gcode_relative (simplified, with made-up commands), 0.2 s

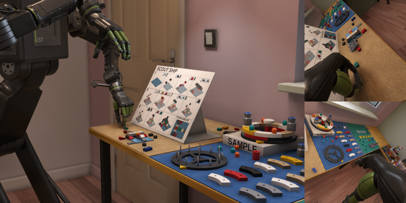R 492 -165 347, 0 0 -100, 100 0 0, 96, tips 15 -12 123, 21 106 124, 4 106 125, -13 107 122, -28 104 102. L 295 240 25, 0 1 -100, -86 51 0, 15, tips 15 -26 124, 15 -67 125, 7 -43 65, -10 -41 57, -21 -40 52. Base. Camera 1139 -1252 416, -41 89 -17, 91 42 -1

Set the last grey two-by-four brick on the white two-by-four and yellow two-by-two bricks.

T2 G91 G1 X14.7 Y-14.4 Z6.7 A0.7 B1.0 C-0.4 S0.3
T2 M100 (middle) 0.0 -1.0 -1.5
T2 M100 (ring) -0.9 -0.8 -0.3
T2 M100 (little) -0.4 -1.0 -0.8
